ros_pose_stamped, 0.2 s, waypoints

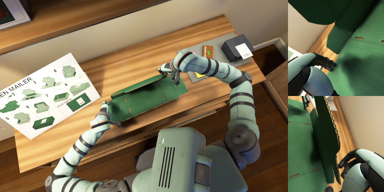R 468 -140 976, -18 -15 -97, 80 56 -23, 29, tips 13 11 91, 13 67 91, 5 37 62. L 446 201 833, 3 0 -100, -98 19 -3, 81, tips 11 9 103, 18 -87 105, 3 -87 105. Base. Camera 132 82 1826, 32 -9 -94, -34 -94 -3
right_pose: {position: {x: 0.4681, y: -0.1403, z: 0.9761}, orientation: {x: -0.457, y: -0.881, z: 0.107, w: 0.048}}
right_gripper: {position: 0.0288}
right_thumb: {thumb_x: 0.0131, thumb_y: 0.0105, thumb_z: 0.0906}
right_index: {index_x: 0.0131, index_y: 0.0673, index_z: 0.0906}
right_middle: {middle_x: 0.0051, middle_y: 0.0366, middle_z: 0.0625}
left_pose: {position: {x: 0.4460, y: 0.2005, z: 0.8330}, orientation: {x: -0.637, y: 0.771, z: -0.011, w: 0.013}}
left_gripper: {position: 0.0806}
left_thumb: {thumb_x: 0.0114, thumb_y: 0.0090, thumb_z: 0.1032}
left_index: {index_x: 0.0180, index_y: -0.0873, index_z: 0.1047}
left_middle: {middle_x: 0.0032, middle_y: -0.0868, middle_z: 0.1051}
base: {forward: 0.0000, left: 0.0000, turn_left: 0.000}

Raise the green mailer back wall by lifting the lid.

right_pose: {position: {x: 0.4177, y: -0.1453, z: 0.9504}, orientation: {x: -0.386, y: -0.905, z: 0.162, w: 0.071}}
right_gripper: {position: 0.0281}
right_thumb: {thumb_x: 0.0130, thumb_y: 0.0103, thumb_z: 0.0904}
right_index: {index_x: 0.0130, index_y: 0.0664, index_z: 0.0909}
right_middle: {middle_x: 0.0050, middle_y: 0.0367, middle_z: 0.0625}
left_pose: {position: {x: 0.4449, y: 0.2007, z: 0.8159}, orientation: {x: -0.636, y: 0.771, z: -0.001, w: -0.001}}
left_gripper: {position: 0.0799}
left_thumb: {thumb_x: 0.0164, thumb_y: 0.0040, thumb_z: 0.1032}
left_index: {index_x: 0.0180, index_y: -0.0873, index_z: 0.1048}
left_middle: {middle_x: 0.0041, middle_y: -0.0887, middle_z: 0.1079}
